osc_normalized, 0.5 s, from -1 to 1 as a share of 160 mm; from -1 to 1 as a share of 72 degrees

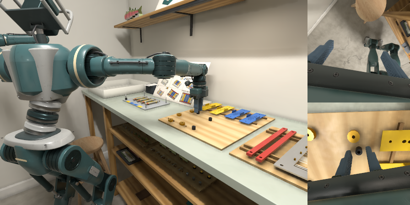R 319 -657 33, -1 0 -100, 90 -43 0, 32. L 365 370 236, 0 0 -100, 0 -100 0, 110. Base. Camera -576 -693 327, 92 29 -28, 29 -96 -3

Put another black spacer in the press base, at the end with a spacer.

[0.000, 0.000, -0.044, -0.001, -0.003, 0.004, 0.41, 0.000, 0.000, 0.000, 0.000, 0.000, 0.000, -1.00, 0.000, 0.000, 0.000]
